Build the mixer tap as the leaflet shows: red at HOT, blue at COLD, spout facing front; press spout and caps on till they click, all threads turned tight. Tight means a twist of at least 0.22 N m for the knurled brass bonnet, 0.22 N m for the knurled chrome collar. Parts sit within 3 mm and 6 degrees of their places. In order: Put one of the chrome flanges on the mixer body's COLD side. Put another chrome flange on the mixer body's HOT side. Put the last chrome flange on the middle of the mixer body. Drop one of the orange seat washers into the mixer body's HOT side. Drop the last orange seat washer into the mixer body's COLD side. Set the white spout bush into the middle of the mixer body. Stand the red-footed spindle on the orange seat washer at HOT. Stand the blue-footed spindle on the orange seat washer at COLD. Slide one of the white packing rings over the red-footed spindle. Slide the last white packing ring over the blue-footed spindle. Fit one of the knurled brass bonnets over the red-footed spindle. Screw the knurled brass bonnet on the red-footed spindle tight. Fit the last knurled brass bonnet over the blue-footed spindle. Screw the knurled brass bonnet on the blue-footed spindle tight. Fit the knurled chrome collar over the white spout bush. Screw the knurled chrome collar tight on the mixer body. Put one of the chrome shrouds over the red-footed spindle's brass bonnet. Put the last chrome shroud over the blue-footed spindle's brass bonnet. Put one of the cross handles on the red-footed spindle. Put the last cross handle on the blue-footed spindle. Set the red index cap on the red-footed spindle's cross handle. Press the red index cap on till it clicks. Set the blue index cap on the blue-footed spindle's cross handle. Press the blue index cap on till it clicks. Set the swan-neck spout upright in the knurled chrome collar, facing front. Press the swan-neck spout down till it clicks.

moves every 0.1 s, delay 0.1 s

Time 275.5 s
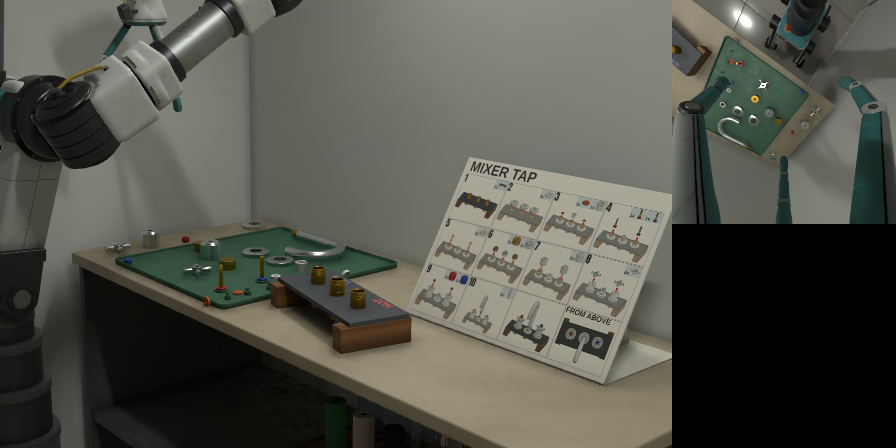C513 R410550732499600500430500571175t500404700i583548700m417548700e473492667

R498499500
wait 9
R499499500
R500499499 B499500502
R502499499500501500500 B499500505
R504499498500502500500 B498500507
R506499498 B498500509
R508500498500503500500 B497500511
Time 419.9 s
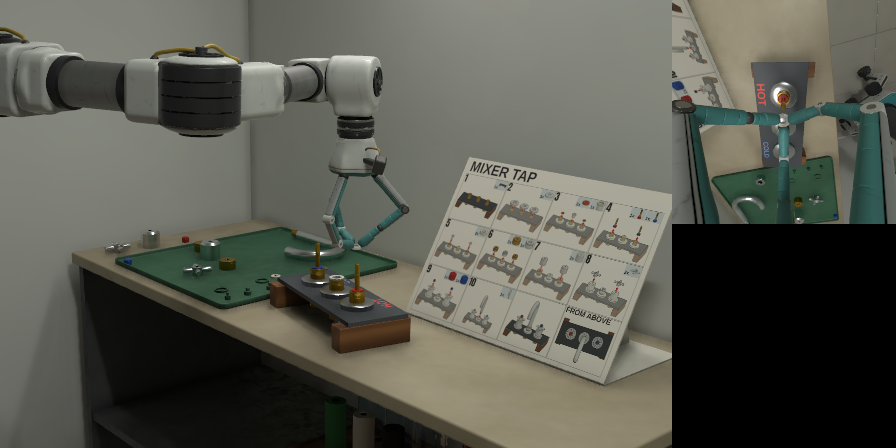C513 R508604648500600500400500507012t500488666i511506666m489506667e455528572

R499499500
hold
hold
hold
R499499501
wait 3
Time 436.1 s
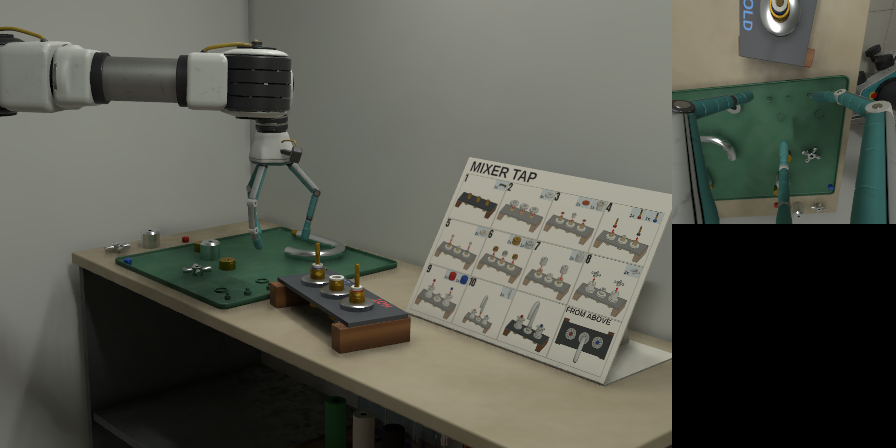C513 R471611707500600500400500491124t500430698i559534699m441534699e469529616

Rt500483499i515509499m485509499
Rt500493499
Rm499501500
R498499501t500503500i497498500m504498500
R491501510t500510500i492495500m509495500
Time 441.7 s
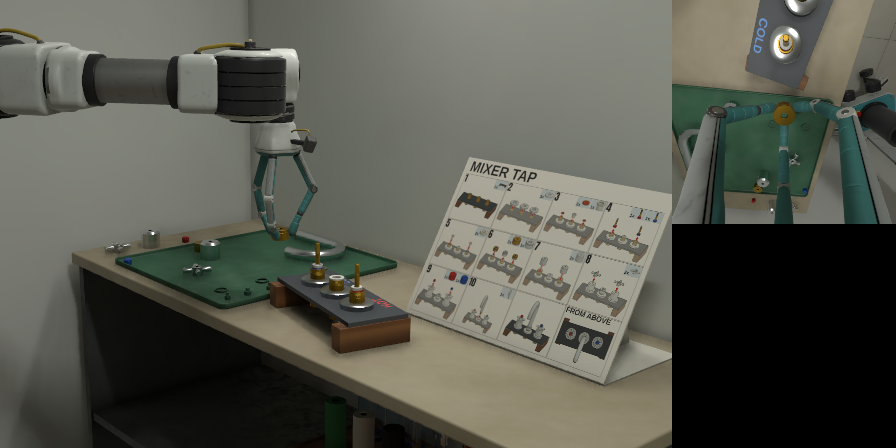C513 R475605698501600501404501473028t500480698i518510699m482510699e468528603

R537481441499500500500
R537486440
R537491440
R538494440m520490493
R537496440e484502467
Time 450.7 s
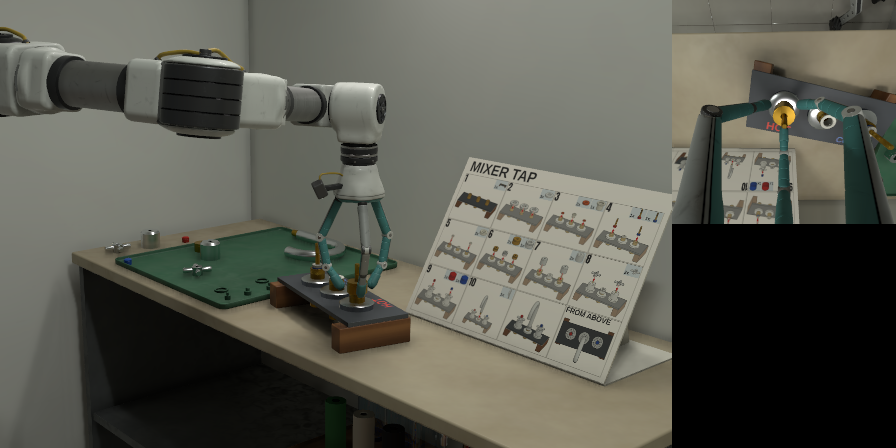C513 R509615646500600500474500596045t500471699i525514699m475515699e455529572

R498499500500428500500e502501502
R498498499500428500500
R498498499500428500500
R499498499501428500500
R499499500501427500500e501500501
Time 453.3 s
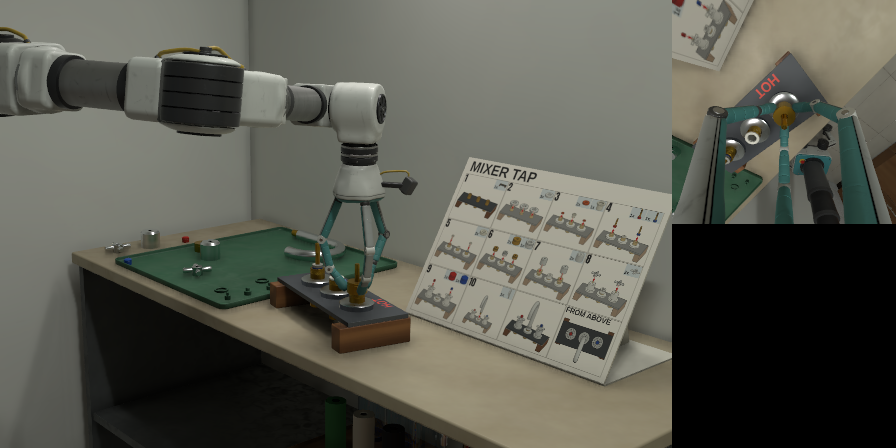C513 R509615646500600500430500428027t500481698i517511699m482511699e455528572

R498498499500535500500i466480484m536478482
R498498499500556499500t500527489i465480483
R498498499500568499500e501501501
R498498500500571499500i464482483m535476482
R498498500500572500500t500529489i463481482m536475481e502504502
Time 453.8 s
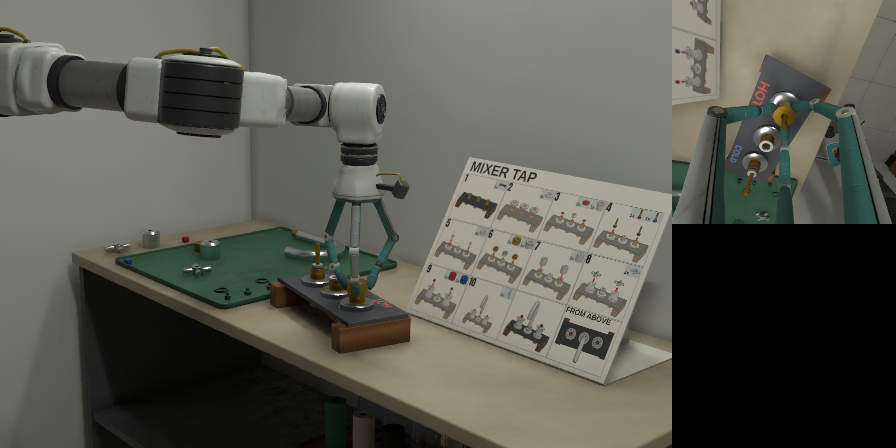C513 R509615646500600500408500462027t500481698i518509698m483512699e455528572

R498498500500573500500i462481482m537474480
R498498500500573500500
R498498500500573499500t500530488i462480481
R499498500500573499500e502501502
R499498500500573499500
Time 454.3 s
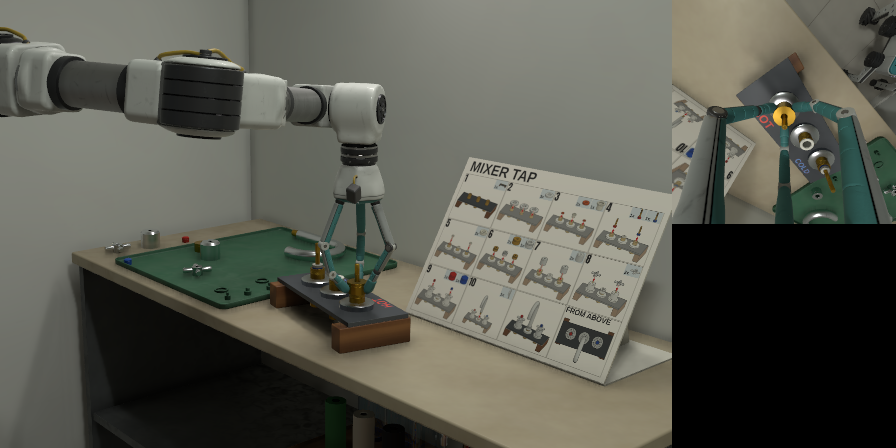C513 R509615646500600500427500568027t500481698i517510698m483511699e455529572

R499498500500573500500
R499498500500573500500e502502502
R499498500500573500500
R499498500500573500500t500529489i461481481m538473479
R499498500500573500500e502502501
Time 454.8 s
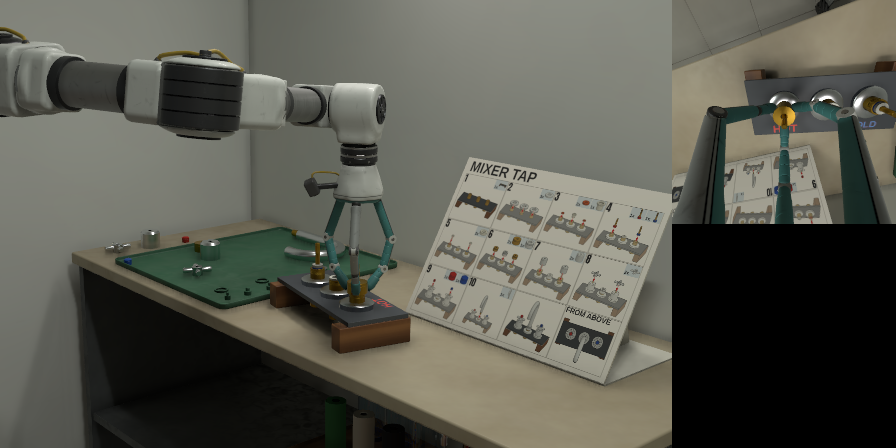C513 R509615646500600500523500597027t500481698i517510698m483511699e455529572

R499498500500573500500
R499498500500573500500
R499498499500573500500
R499498499500573500500e502502501
R499498499499573500500
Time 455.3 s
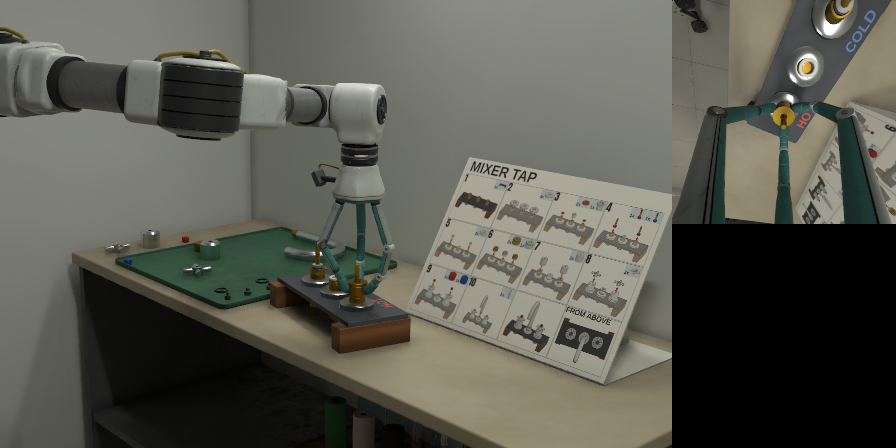C513 R509615646499600500596501529026t500481698i516510698m482510699e455529572

R499498499499573500500
R499498499500573500500e502501501
R498498499500573499500
R498498499500573499500
R498498499500572500500e502501501
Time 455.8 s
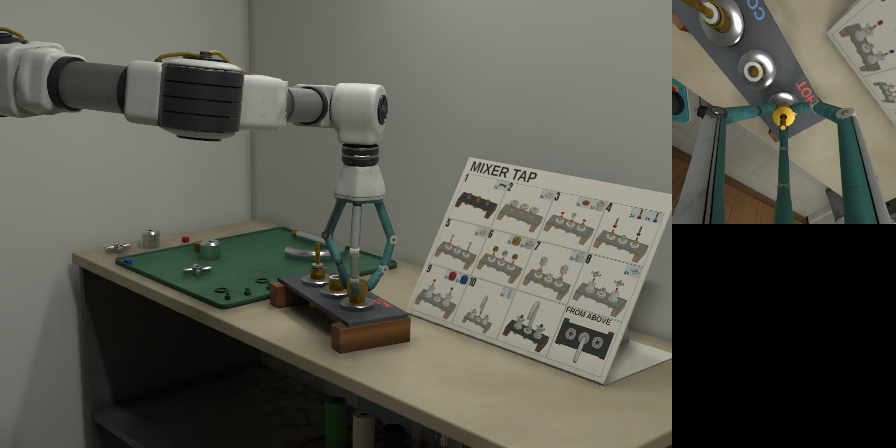C513 R509615646499600500573501431026t500481698i516510698m482510699e455529572

R498498499500560500500
R498498499500538500500
hold
hold
hold
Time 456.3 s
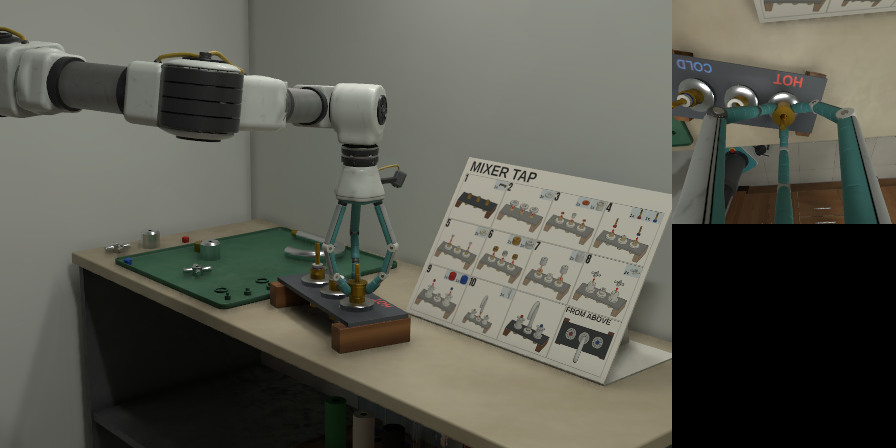C513 R510615646500600500507500400026t500481698i516510698m482510699e455529572

hold
R498498500500499500500t500522493i471486488m530480486
R498498500500494500500t500508498i490495497m511493497
R498498500500474500500t500499500i501500500m499500500
R498498499500453500500t500499500i501500500m499501500e502501501
R498498499500436500500t500498500i501500500m499501500
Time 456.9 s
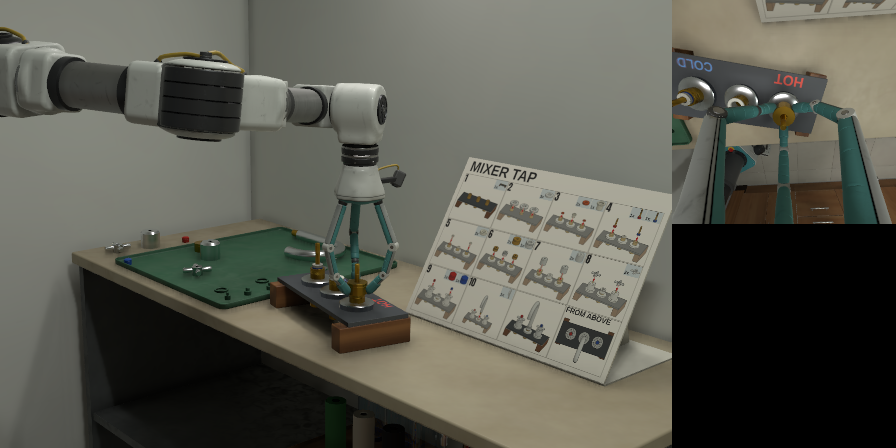C513 R510615646500600500515500401029t500480698i517511699m481511700e455529572

R498498499501430500500t500499500i501500500m499501500
R499498500501428500500t500495500i505502500m496503500e502501501
R499499500500428500500t500494500i506503500m496503500
R499499500500428500500t500495501m497502500
R498499499500428500500e502500502
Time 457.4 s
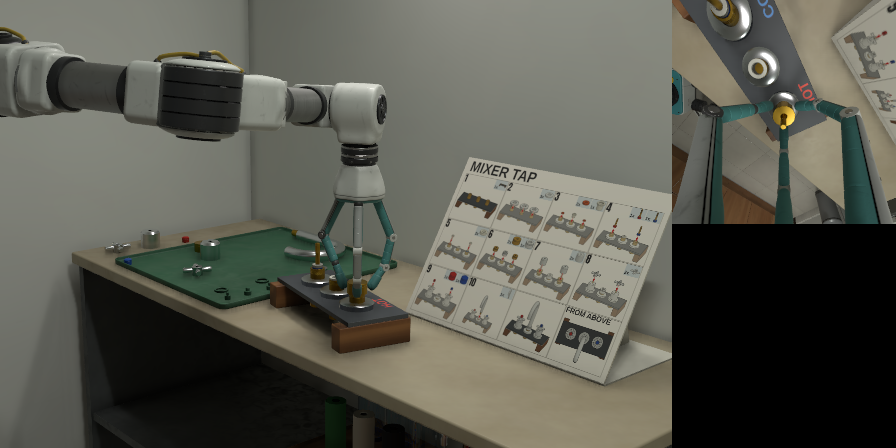C513 R509615646500600500590500456041t500473699i523514699m477514700e455529572

R498498499500428500500
R498498499500427500500
R499498500500427500500e502500502
R499499500500427500500
R499499500500428500500
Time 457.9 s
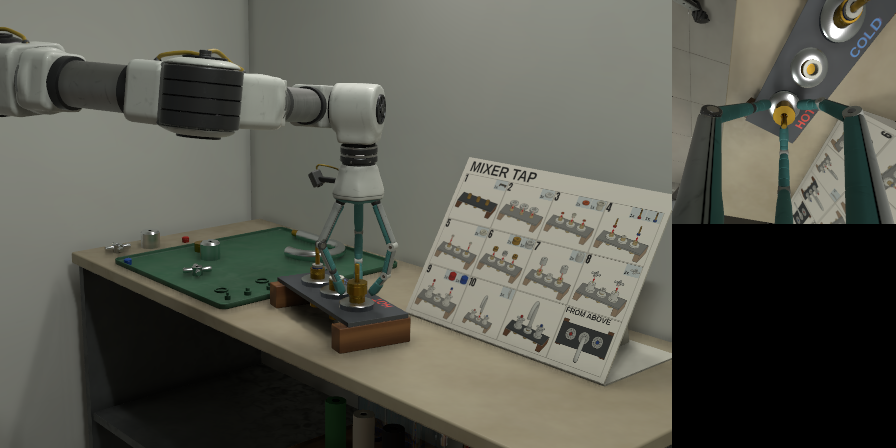C513 R509615646500600500583500555044t500471699i525515699m476514700e455529572

R498499499500428500500e502501502
R498498499500428500500
R498498499500427500500
R499498499500427500500e502501502
R499498500500428500500
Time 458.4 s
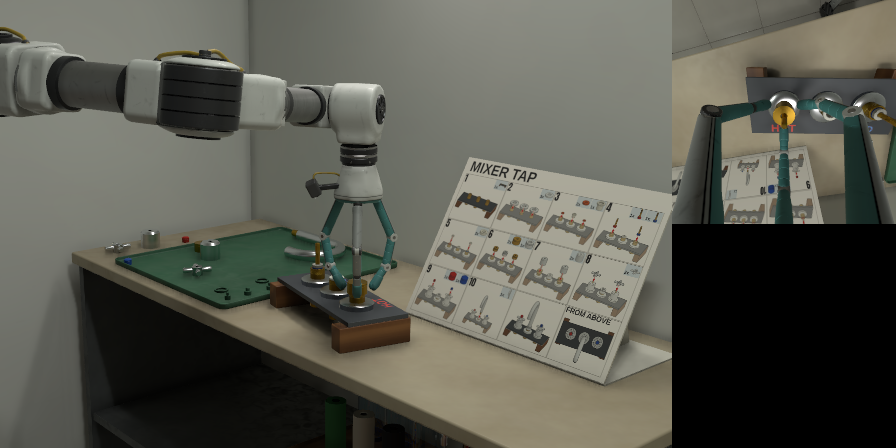C513 R509615646500600500495500600044t500471699i525515699m476514700e455529572

R499498500500428500500
R498499500500428500500e502501502
R498499500500427500500
R498498500500427500500
R499498499500428500500
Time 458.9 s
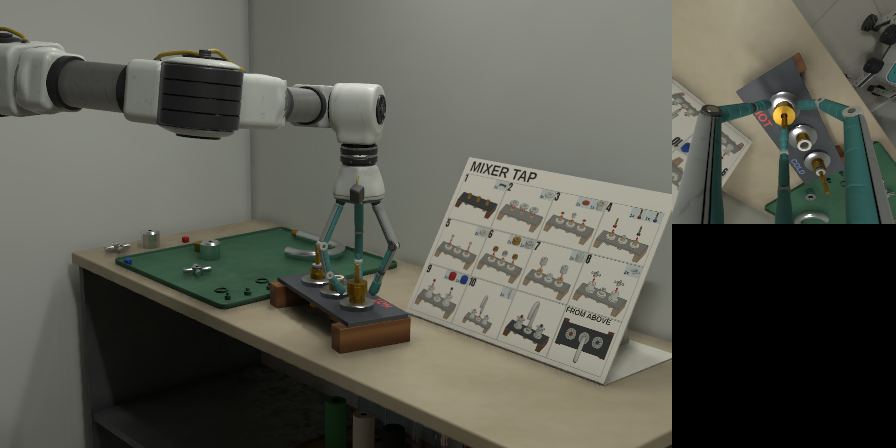C513 R509615646500600500411500546044t500471699i525515699m476514700e455529572

R499498499500428500500e501502500
R499499499500428500500
R499499500500431500500
R498499499500450500500
R498498500
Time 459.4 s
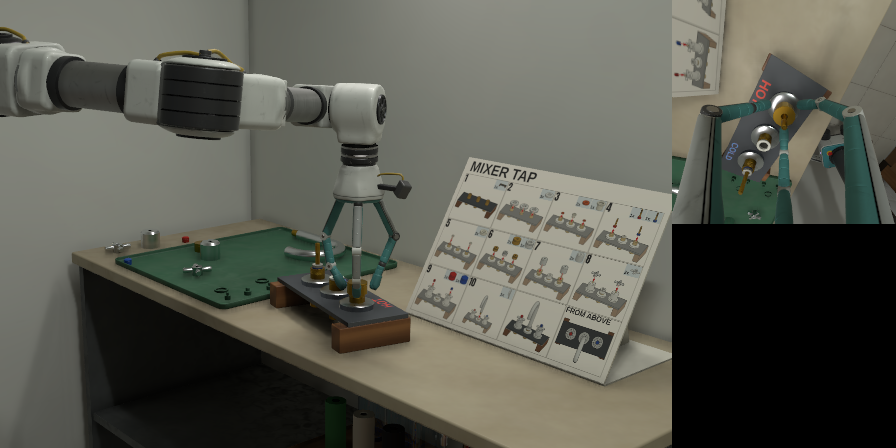C513 R509615646500600500410500456044t500471699i525515699m476514700e455529572

hold
hold
hold
Rt500503500i499499501m503499500
Rt500505500i494496501m504497500
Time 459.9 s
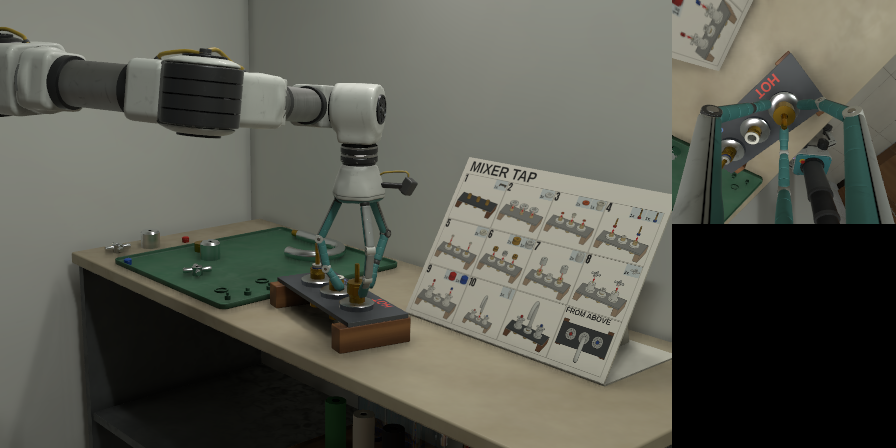C513 R509615646500600500430500428044t500471699i525515699m476514700e455528572

Rt500505500i492495500m504497500
Rt500505500i495497500m504497500
Rt500505500i499499500m504498500
Rt500507498i490494497m510495497
Rt500515494i478487491m521488491
Rt500519493i473484488m525485489
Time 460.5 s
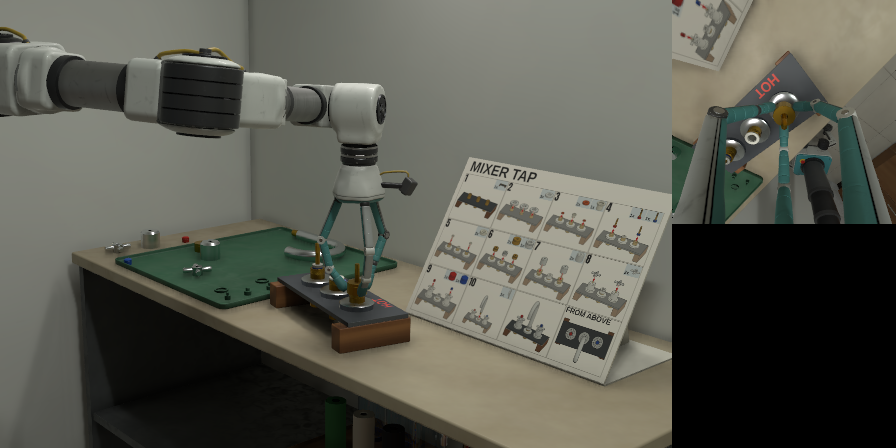C513 R509615646500600500430500429029t500479699i518511700m482510699e455528572

Rt500517494i474485489m524486490
Rt500520493i472483487m527485488
Rt500522492i470481486m529484487
Ri469481486m530483487
R499498499500504500500t500523492i468480485m531483486
R499498499500523500500
R499498499500545499500t500524491i467479484m532482485e501501501
R498498499500563499500i466479484m533481485
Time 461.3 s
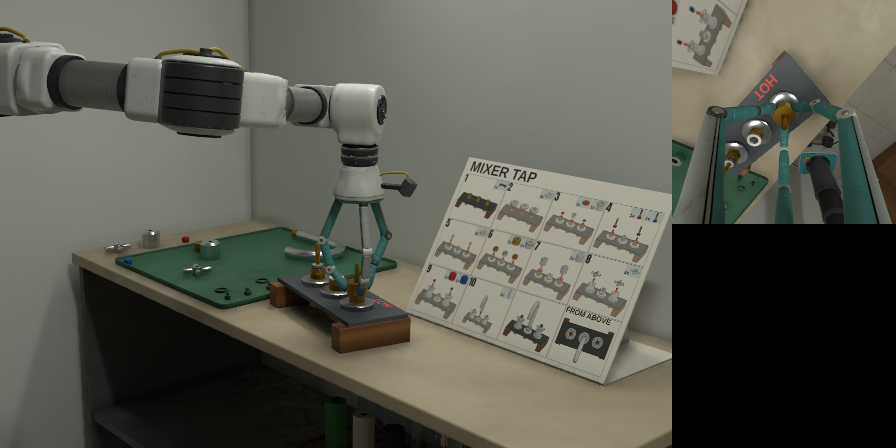C513 R509615646500600500426500433027t500480698i517511699m483510699e455528572

R498498499500570499500t500525491i465478483m533480484
R499498499500572500500m534480483e501503500
R499498500500573500500t500526490i464478482m535480483
R499498500500573500500t500527490i463477482
R498498500500573499500i462477480m536479482
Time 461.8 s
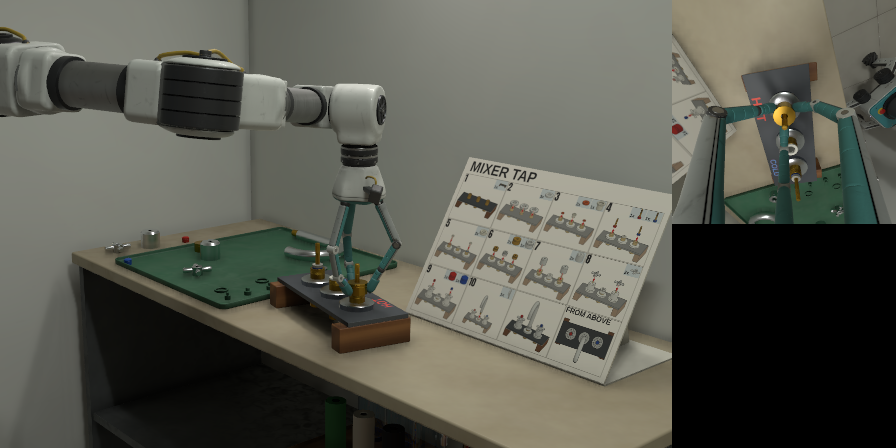C513 R509615646500600500403500522027t500481698i517511699m483510698e455529572

R498498500500573499500i461476480m536478482e502501502
R498498500500573499500t500528489i460476479m537478481
R499498500500573500500
R499498499500573500500e502502502
R498498500500573500500
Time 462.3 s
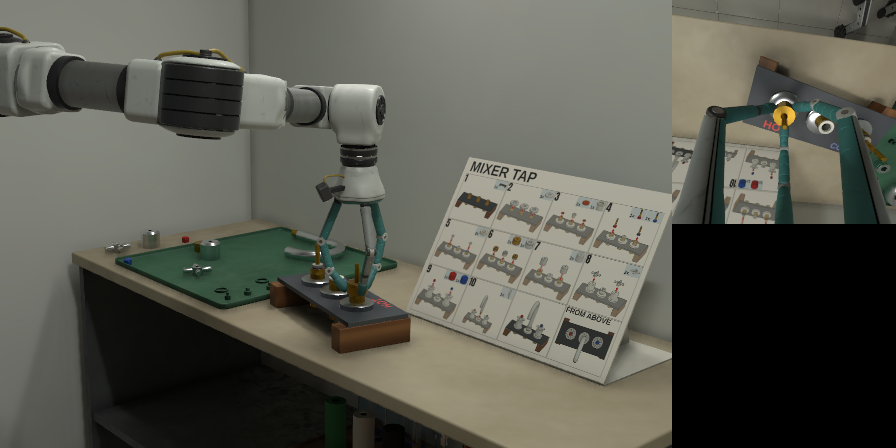C513 R509615646500600500481500598027t500480698i518510699m483510698e455529572

R498498500500573500500
R498498500500573500500e502501502
R499498500500573500500
R499498500500573500500
R498498500500573500500e502502501
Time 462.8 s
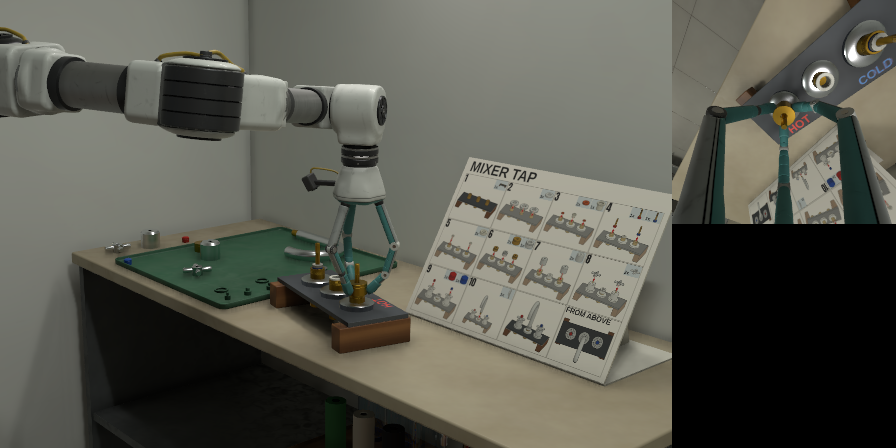C513 R509615646499600500576500565027t500480698i517510699m483510698e455529572

R498498500500573500500
R499498500499573500500
R499498500499573500500e502500502
R499498500499572500500
R499498500500573499500e501502501
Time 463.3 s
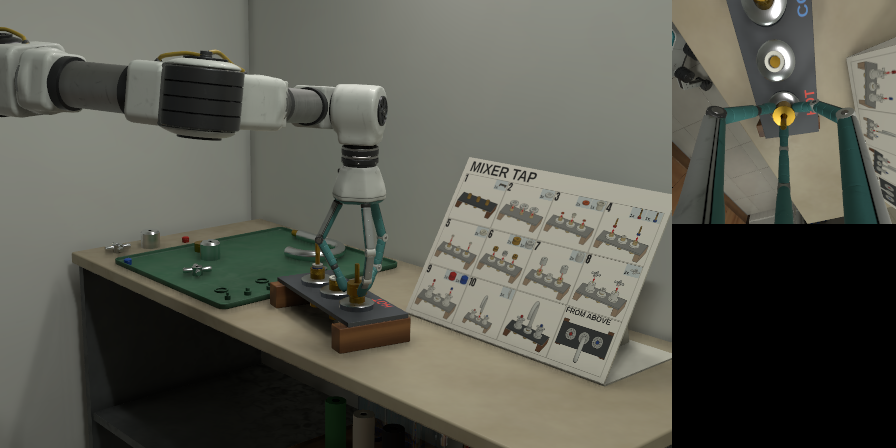C513 R509615646499600500597501477027t500480698i517510699m483510698e455529572

R499498500500573499500
R499498500500573499500
R499498500500569500500e501502501
R499498500500550500500
hold
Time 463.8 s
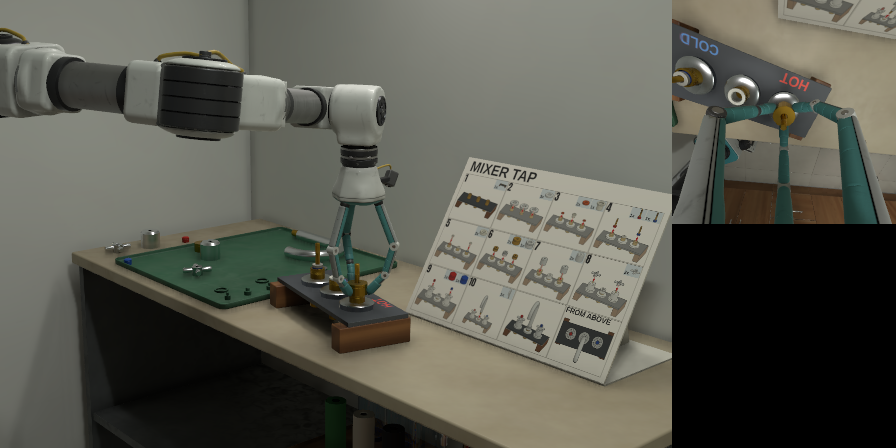C513 R509615646500600500521500402027t500480698i517511699m483510698e455529572

hold
hold
hold
R499497500500499500500t500522492i470481486m529483487
R499497500500494500500t500507498i489493497m510494497
R499498500500474500500t500499500i501500500m499500500
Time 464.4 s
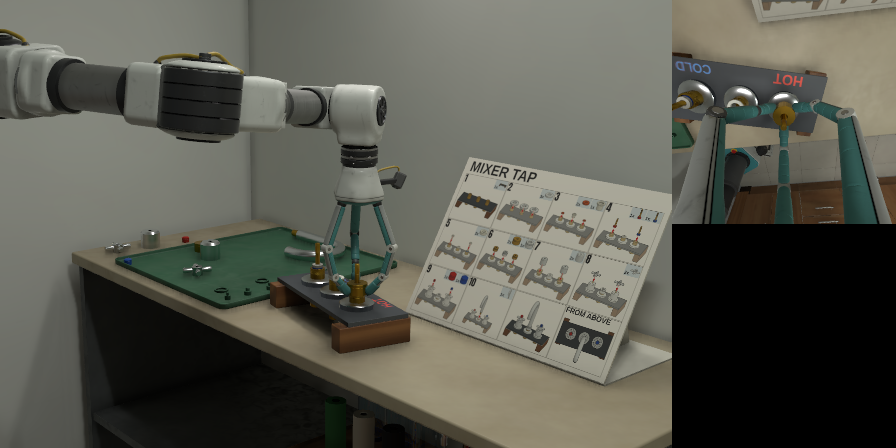C513 R509615646500600500507500400027t500480698i517511699m483510699e455530572

R499498500501453500500t500499500i501500500m499501500
R498498499501436500500t500499500i502500500m500501500e501500500
R498498499500430500500t500498500i502501500m500502500
R498499499500428500500t500495500i505503500m497503500
R499499499500428500500t500494501i505502500m496504500e502500502
